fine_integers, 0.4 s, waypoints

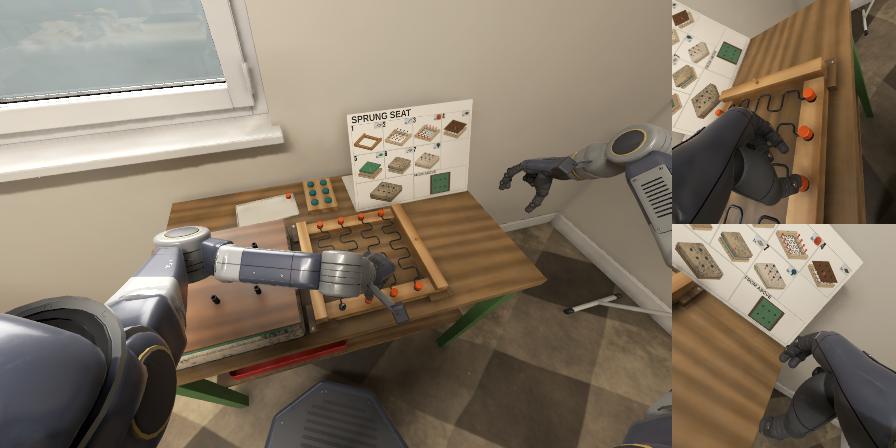R 653 -354 172, 0 0 -100, 90 43 0, 72, tips 15 3 125, 23 90 126, 6 91 126, -10 40 66, -21 39 60. L 383 -30 56, -1 0 -100, -85 53 0, 17, tips 15 -25 125, 15 -69 125, 7 -43 74, -10 -40 66, -21 -39 60. Base. Head 11 50. Camera 108 14 610, 63 13 -77, 19 -98 0
65336,-35424,17157,16739,26579,-34,7213,1498,311,12463,2348,8980,12568,603,9069,12573,-1021,4020,6595,-2125,3907,5951,38281,-2956,5601,15202,-27420,-12,1668,1534,-2452,12488,1496,-6900,12545,661,-4339,7433,-1005,-4031,6612,-2107,-3889,5959,0,0,0,1959,8700

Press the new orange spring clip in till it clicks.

65427,-35447,17054,16755,26598,-50,7271,1508,278,12464,2343,8941,12565,600,9089,12575,-1033,4035,6531,-2086,3912,5953,38189,-2893,5651,15220,-27447,29,1842,1534,-2252,12488,1484,-6921,12543,654,-4344,7372,-1012,-4051,6619,-2084,-3866,5890,-6,-1,0,1952,8701
